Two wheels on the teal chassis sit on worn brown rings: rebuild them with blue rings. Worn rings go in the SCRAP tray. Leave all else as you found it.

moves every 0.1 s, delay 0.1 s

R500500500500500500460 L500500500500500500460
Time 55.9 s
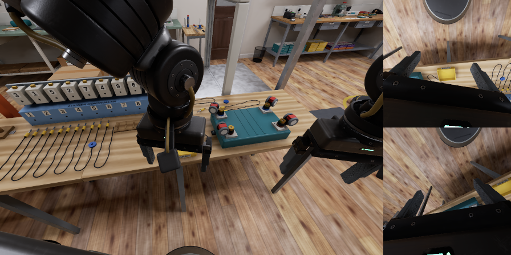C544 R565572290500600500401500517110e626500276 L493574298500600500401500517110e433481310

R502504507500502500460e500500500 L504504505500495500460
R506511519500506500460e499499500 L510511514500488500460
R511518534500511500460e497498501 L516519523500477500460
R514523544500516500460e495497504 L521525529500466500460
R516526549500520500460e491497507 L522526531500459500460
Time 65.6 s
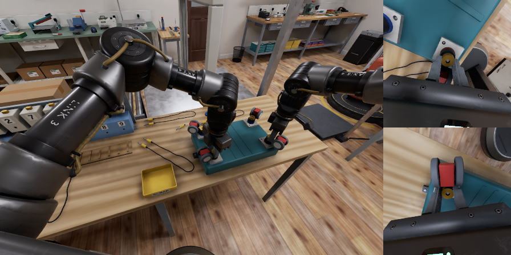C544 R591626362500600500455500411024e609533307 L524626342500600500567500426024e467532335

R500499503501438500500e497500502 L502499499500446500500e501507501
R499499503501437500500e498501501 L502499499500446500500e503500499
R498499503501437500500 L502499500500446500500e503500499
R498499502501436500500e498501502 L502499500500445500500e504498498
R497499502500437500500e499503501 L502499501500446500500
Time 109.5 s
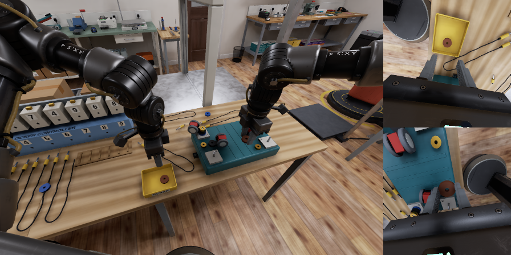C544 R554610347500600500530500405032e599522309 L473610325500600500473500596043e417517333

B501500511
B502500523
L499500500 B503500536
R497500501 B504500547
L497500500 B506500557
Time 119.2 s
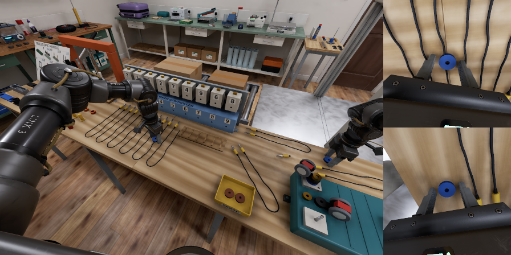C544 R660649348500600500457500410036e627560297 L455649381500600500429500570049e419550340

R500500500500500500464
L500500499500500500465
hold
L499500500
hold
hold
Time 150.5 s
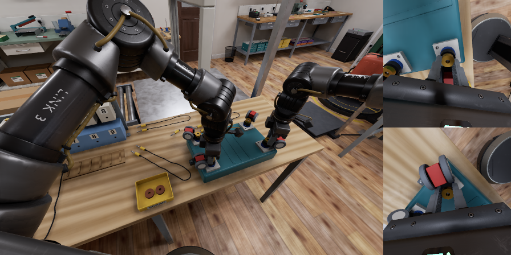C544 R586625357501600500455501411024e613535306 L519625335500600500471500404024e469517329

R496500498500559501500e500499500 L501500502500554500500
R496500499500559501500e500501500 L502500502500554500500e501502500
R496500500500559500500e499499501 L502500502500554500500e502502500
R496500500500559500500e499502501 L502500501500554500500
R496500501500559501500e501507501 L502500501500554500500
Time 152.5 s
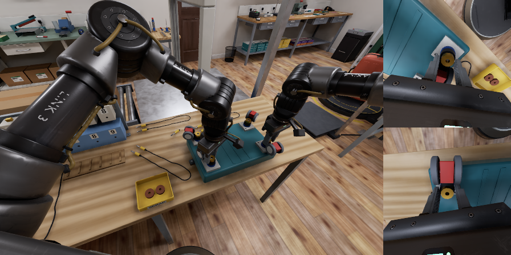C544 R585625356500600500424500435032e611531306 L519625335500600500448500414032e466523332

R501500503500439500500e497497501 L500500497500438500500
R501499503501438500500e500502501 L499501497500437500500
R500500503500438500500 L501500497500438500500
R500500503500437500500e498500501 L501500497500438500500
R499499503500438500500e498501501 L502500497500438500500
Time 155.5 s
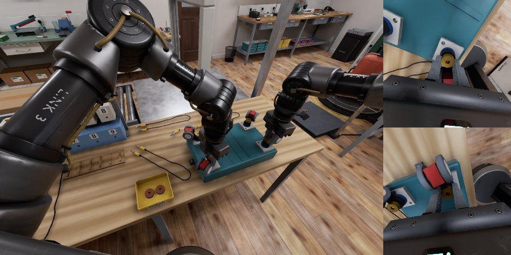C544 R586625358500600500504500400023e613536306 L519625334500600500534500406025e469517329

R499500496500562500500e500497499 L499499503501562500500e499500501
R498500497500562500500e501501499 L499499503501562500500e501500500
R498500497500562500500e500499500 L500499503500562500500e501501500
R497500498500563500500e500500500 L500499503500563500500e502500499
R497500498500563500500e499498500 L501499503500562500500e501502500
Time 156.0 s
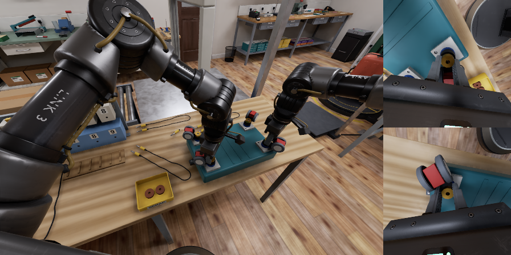C544 R585625356501600500415501448023e613535306 L520625335500600500434500425025e469518329

R497500499500562500500 L502499502501562500500
R497500500500562500500 L502499502501563500500
R497500500500559501510e502510501 L502499501501559500510
R498500500500540501508 L501499501500539500507
R499500500500518500500 L500499501500518500500
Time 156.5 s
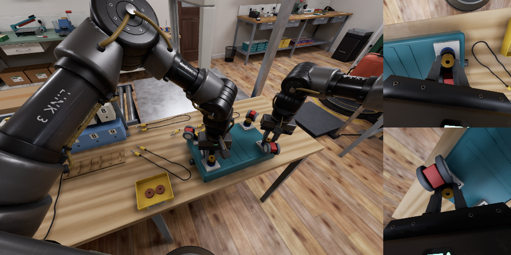C544 R583625356500600500412500547023e613538306 L521625336500600500402500518025e472515327

hold
hold
hold
hold
hold
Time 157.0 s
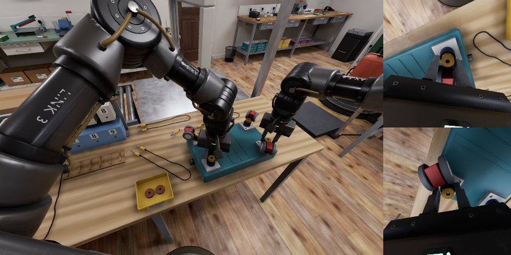C544 R583625356500600500415500553031e613539307 L521625336500600500403500525032e473515327

hold
R500500499500476500500 L499500500500476500500
R501500499500453500500 L497500500500452500500
R503500499500439500500e498488499 L497500499500439500500
R503499500500438500500 L497500499500439500500
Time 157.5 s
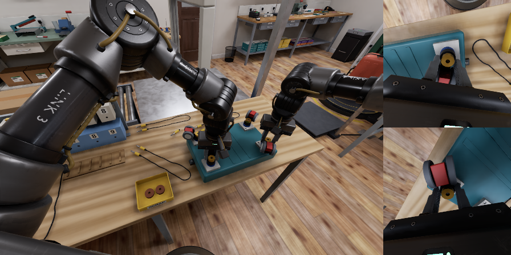C544 R584626356500600500401500515031e613536306 L520625336500600500401500484032e470518329

R503499500500438500500 L497500498500438500500
R503499501500438500500e495488500 L498500497500438500500
R502500502500438500500 L498500497500437501500
R502500503501438500500 L499500497500438500500
R501500503501438500500e497494500 L500500497500439500500
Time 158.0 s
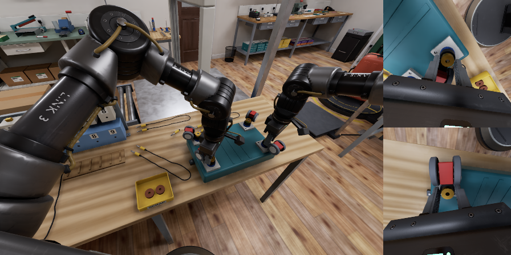C544 R585625357500600500439500421031e611531306 L519625335500600500466500406032e466525333

R501499503500437500500e498500501 L500500496500438500500
R500499503500438500500 L501500497500438500500
R500500503500438500500e499502501 L501500497500437500500
R499500503501438500500e499502501 L502500498500438500500
R498500502501438500500e498502501 L502500498500438501500e501510503
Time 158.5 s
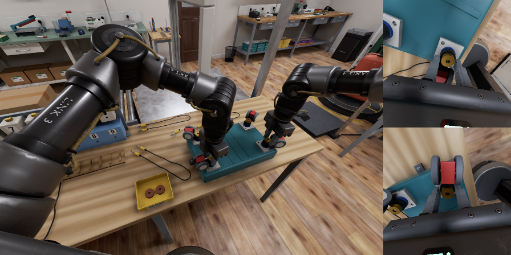C544 R585625358500600500540500408031e610531307 L520625334500600500566500425032e463532336

R498500502501437500500e498501502 L503500498500437501500e504501499
R497499502500438500500 L503500499500437500500
R497500501500438499500e496500502 L503500500501438500500e503498499
R496499500501437500500 L503500500500438500500e503500499
R496500499500437500500e500501500 L503500501500438500500e504498498
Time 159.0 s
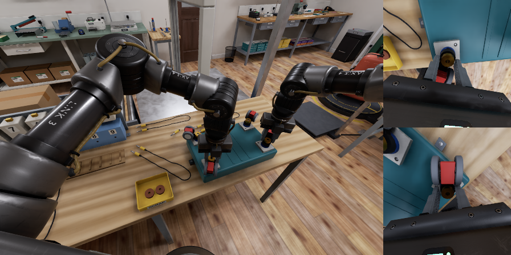C544 R584626359500600500600500491031e608530307 L521626333500600500598500522032e465533336

R498500499500438500500e499500500 L503500501500438500500e502500499
R497500498500438500500e499501501 L502499502500437500500e501501500
R498499498500442500468 L501499502500441500468e502498499
R498499498500461500500e500499500 L501500502500461500500
R500500499500486500500 L500500501500487500500
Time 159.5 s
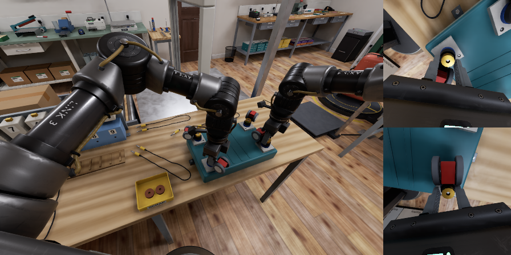C544 R583625358500600500560500580031e607529307 L522625334500600500532500595027e466532335

R501501500500520500500 L500500499500520500500
R501501501500546500500 L499500498500545500500e503488496
R502501501500560500500 L498500497500559500500
R503501501500563500500 L498500498500562500500
R503501500500564500500 L497500498500563500500
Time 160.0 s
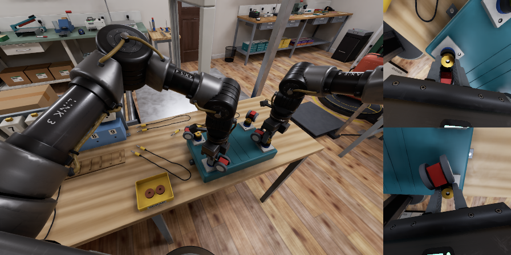C544 R584625359500600500592500539024e610534307 L522625333500600500576500565025e466528334

R503501499500563501500e505507499 L497500499500562500500e504485494
R503501498500564501500 L497500499500562500500
R502501498500563500500e501498499 L497500500500562500500
R502501497500563500500 L497500500500562500500
R501501497500563500500e502499498 L497500501500563500500e505486493
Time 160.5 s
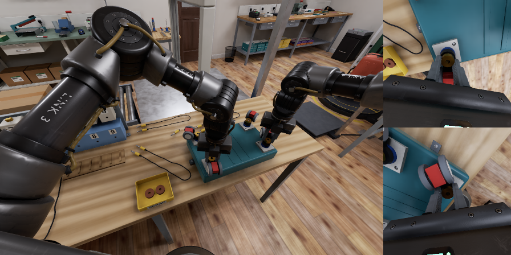C544 R585625359500600501578500438024e611536307 L520625333500600500594500465025e468521331

R501501496500563501500e504501498 L497500502500562500500
R500501496500562501500e502498498 L497500502500562500500e502494497
R499501496500562501500e502500499 L498500503500562500500
R499501496500562500500e502500499 L499500503500562500500e499501501
R498501496500562501500e501501499 L499500503500562500500e499503502
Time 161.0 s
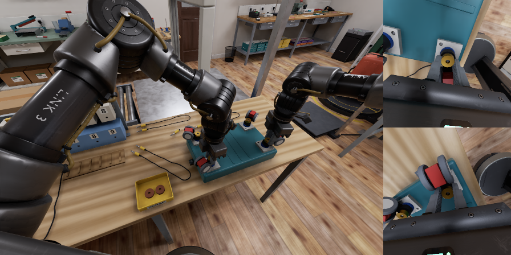C544 R586625357501600501482501402024e613536306 L519625334500600500513500401025e470517329

R498501497500562501500e501500499 L500500503500561500500e499503502
R497501497500563501500e500501500 L501500503500563500500e502501500
R497501498500562500500e500502501 L501500503500562500500e502500499
R496501499500562500500e499502501 L502500502500562500500e501502500
R496501499500562501500e499501501 L502500502500562500500
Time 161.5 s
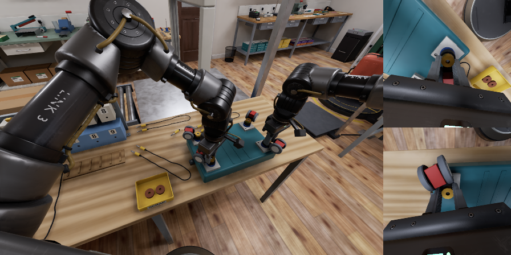C544 R585625356501600500405501468024e613536306 L520626336500600500420500440025e470518329

R496501500500562501500e500504501 L502500501500562500500e506495496
R496501500500559501510e500509502 L502500501501559500510
R498501500500540501508 L502500500500539500506
R499501500500518501500 L500500500500517500500
hold
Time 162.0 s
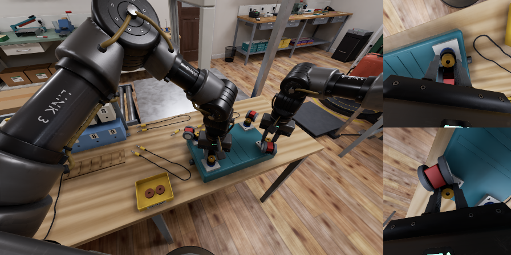C544 R583626356500600500415500552031e613538307 L521626336500600500403500523032e472516327

hold
hold
hold
hold
R501500499500476500500 L499500500500479500500
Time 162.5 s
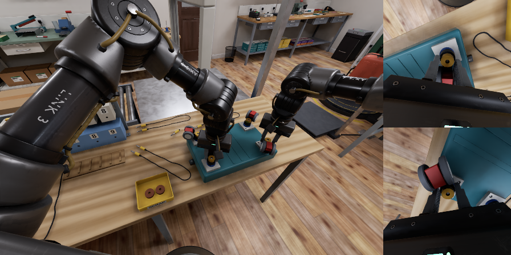C544 R583626356500600500416500553031e613538306 L521626336500600500403500524031e472516327

R502500499500452499500 L498500500500458500500
R502499500500439500500e497487499 L498500500500446500500
R502499501500438500500 L497500499500445500500
R503499501500438500500 L497500499500445500500
R503500501500438500500e496487499 L498500498500445500500
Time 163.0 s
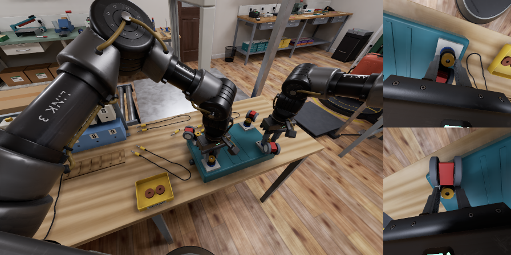C544 R585626356500600500407500464032e612533306 L520626336500600500417500445031e468521331

R503500501500437500500 L499500498500444500500
R502500502501438500500e497493500 L499500497500445500500
R501500503501437500500e499499500 L499500497500445500500
R501499503500438500500e499502501 L499500497500445500500
R500499503500438500500e499502501 L500500497500445500500
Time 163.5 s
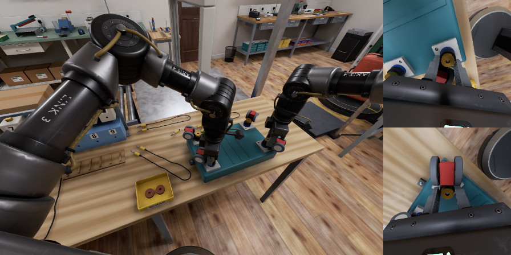C544 R586626357500600500487500401032e610530306 L519625335500600500497500400031e465527334

R499500503500438500500 L500500496500445500500
R498500503500438500500e498501501 L501500497500445500500
R498499503501438500500 L502500497500445500500
R498500502501438500500e499501501 L502500498500445500500e500509502
R498500501500438500500e498501501 L502500498500445500500e502502500
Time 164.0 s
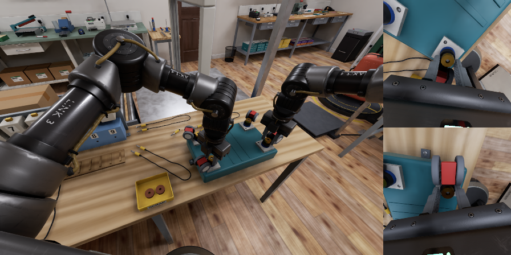C544 R585625359500600500581501441032e609530307 L520626333500600500579500439031e464533336

R497500500500437500500 L502500499500444500500e503499499
R496500501500437500500e498501501 L503500499500444500500
R496499500501438500500e499500501 L503500500500445500500e504500499
R497500499500439500500e500501500 L503500501500445500500
R498500498500438500500e500499500 L503500501500445500500e503500499
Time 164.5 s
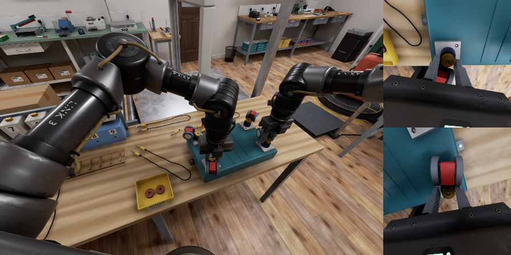C544 R583626359499600500590500543032e608530307 L521626333500600500595500530031e465533336

R498500497500442500468e500501500 L502500500500449500468e503498499
R498499499500461500500 L501499501500466500500
R499500500500486500500 L500500500500488500500
R500500500500520500500 L499500499500517500500
R501500501500545500500 L498500499500540500500e503488496
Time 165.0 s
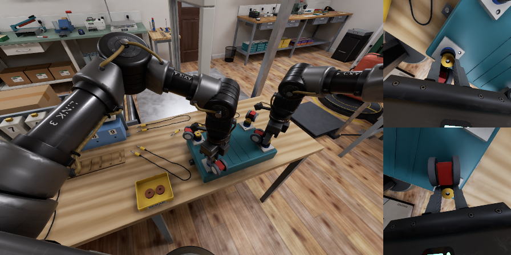C544 R583626358500600500562500578025e608531308 L522626333500600500576500565025e465533335

R502500501500559500500 L498500499500552500500
R502500501500563500500 L497500499500556500500
R502500501500564500500 L497500499500556500500
R503500500500563500500e504505499 L497500500500555500500
R503500499500563500500 L497500501500556500500
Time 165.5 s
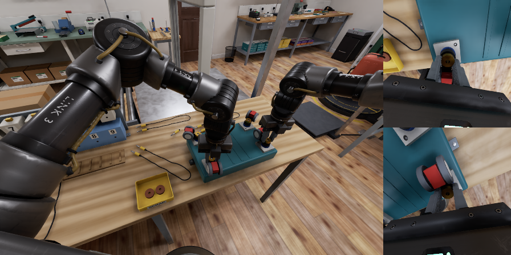C544 R584626359500600500599500485025e611537307 L520626333500600500598500478025e466526333

R502500499500562500500e503499498 L497500501500556500500
R502500498500562500500e503500498 L498500501500555500500
R502500497500562500500e502497498 L498500502500555500500
R501500497500562500500 L499500502500555500500
R501500497500562500500e502499499 L499500502500555500500e508486492
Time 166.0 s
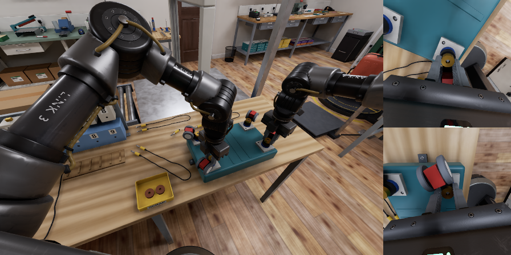C544 R586626358500600500535500407025e612537306 L520626334500600500539500408025e468520331

R500500496500563501500e502497499 L500500503500555500500e505491495
R499500496500562500500e501497499 L500500503500555500500e503497498
R499500497500562500500e501500499 L501500503500556500500e500502501
R498500497500562500500e501500500 L501500502500555500500e502501499
R498500497500562500500e500498500 L502500502500555500500e500502500
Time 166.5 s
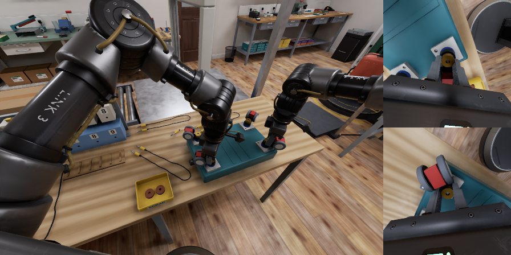C544 R585626357501600500435501424025e613536306 L520626335500600500448500415025e470518329

R497500498500563501500e500500500 L502500502500555500500e501501500
R497500498500563501500e500499500 L502500501500556500500
R497500499500563501500 L503500501500556500500
R496500499500562500500e500506501 L503500500500556500500
R497500500500558501510e501509501 L503500500500552500510
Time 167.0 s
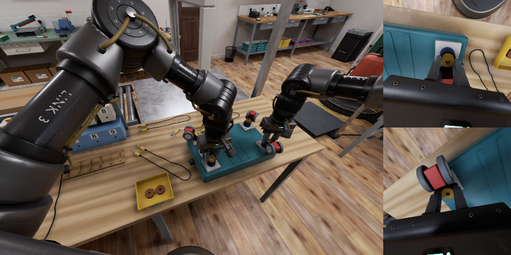C544 R584626356501600500402501521025e613537306 L521626336500600500400500493025e472516327

R498500500500539501507 L502500500500534500506
R498500500500518501500 L501500500500515500500
hold
R500500499
hold
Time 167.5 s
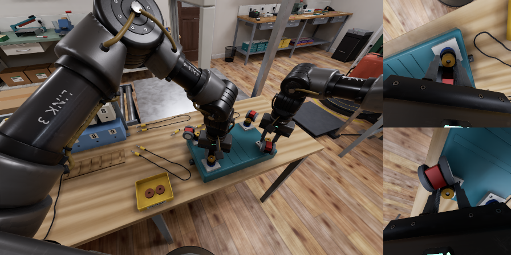C544 R583626356500600500415500553032e613539306 L521626336500600500403500524031e474514326

hold
hold
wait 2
R501500499500476500500 L498500500500479500500
R502500499500451500500e497490500 L497500500500457500500
R503500500500438500500 L496500499500444500500
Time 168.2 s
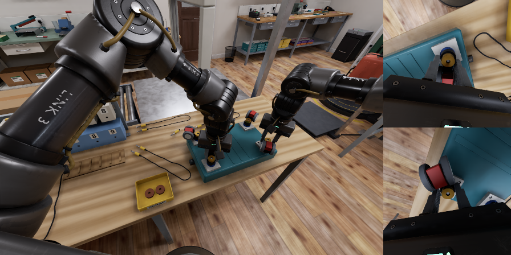C544 R584626356500600500406500535032e613537306 L521626336500600500400500506031e472516327

R502499501500437499500 L497500499501443500500
R503500500500436499500e495487500 L497500498500443500500
R503500501500436500500 L498499498500443500500
R503500502500436500500 L498500498500443500500
R501499503500437500500e497494500 L499500497500443500500
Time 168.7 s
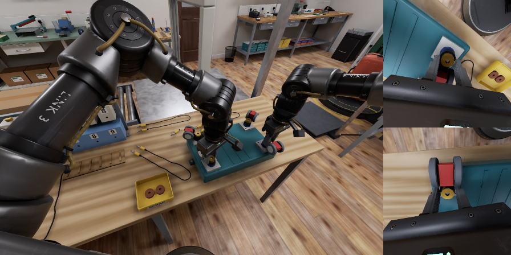C544 R585626356500600500425500434032e611531306 L520626335500600500439500421031e467522332

R501499503500437500500 L499500497500443500500
R501500503500437500500e499499500 L500500497500443500500
R500500503500437500500e501503500 L500500497500444500500e497510504
R499500503500436500500 L501500497500443500500
R499500503500436500500e499502501 L501500497500443500500
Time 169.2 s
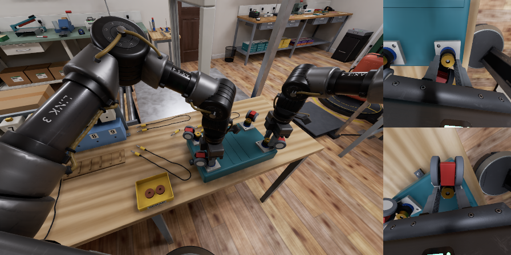C544 R586626358500600500524500403032e609531307 L519626334500600500531500405031e465528334

R498500502500436500500 L501500497500443500500
R497500502500437500500e498501501 L502500498500443500500
R497499501501437500500e498500501 L503500499500443500500
R497500501501436500500 L503500499500442501500e503505500
R497500500500436500500e499500501 L503500500500442501500e504499498
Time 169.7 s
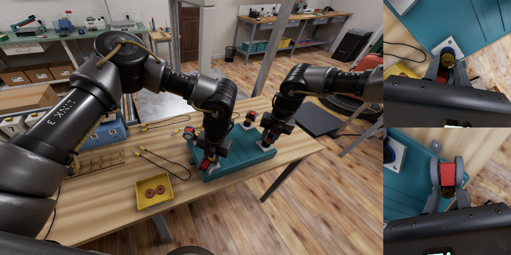C544 R584626359500600500597500476032e608530307 L520626333500600500596499473031e464533336

R497499499500437500500 L503500500500444500500e503499499
R497500498500437500500e500502500 L502500500501444500500e502498500
R497499498500437500500e501502500 L502500501500443500500
R497500498500437500500 L502500501500443500500e503500499
R499500498500436500500e501500500 L502500502500443500500e502500499
